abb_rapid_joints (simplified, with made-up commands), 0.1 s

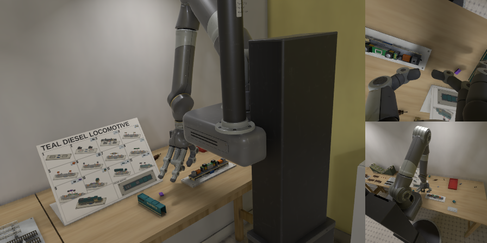R joints 14 45 17 137 -92 13 -27, 390 28 76, -1 2 -100, -36 93 3, 24, tips 0 -25 158, 30 123 159, 0 22 160, -30 122 160. Torso joints 962. Base. Camera -531 580 596, 82 -50 -29, -54 -84 -9
MoveAbsJ [14.0,44.7,17.5,136.9,-91.6,12.5,-27.0], v10, fine, tool0;
g_MoveTo 23.6;
Set_thumb [0.0,-24.8,157.7];
Set_index [30.3,122.7,158.8];
Set_middle [0.0,22.1,159.9];
Set_ring [-30.3,121.7,159.7];
Set_torso [962.3];
Set_base [0.0,0.0,0.0];

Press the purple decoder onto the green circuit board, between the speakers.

MoveAbsJ [12.1,45.8,18.5,136.1,-89.0,13.2,-46.0], v150, fine, tool0;
Set_thumb [0.0,-25.4,157.8];
Set_index [30.3,125.2,156.4];
Set_middle [0.0,22.0,159.8];
Set_ring [-30.3,125.9,155.6];
Set_torso [963.3];
